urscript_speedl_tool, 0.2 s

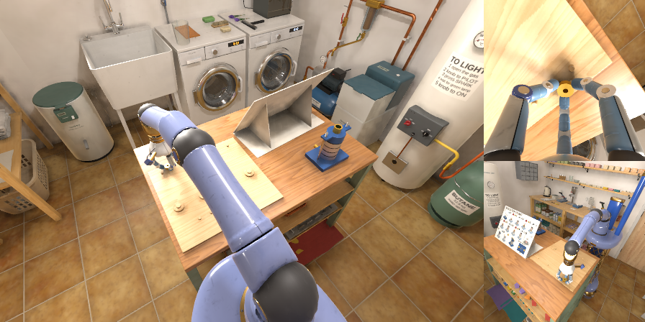R -300 729 619, -1 100 -1, -71 0 70, 24, tips 0 -19 147, 18 11 147, -17 10 147. Base. Head -29 49. Camera 755, 0 75 66, 100 0 0

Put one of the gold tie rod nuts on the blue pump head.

speedl(in_tool([0.000, 0.000, 0.000, 0.00, 0.00, 0.00]), a=5)
rq_move(239)
set_thumb([0.000, 0.007, -0.007])
set_index([-0.008, -0.005, -0.013])
set_middle([0.007, -0.005, -0.012])
set_base([0.000, 0.000, 0.00])
set_head([0.00, 0.00])
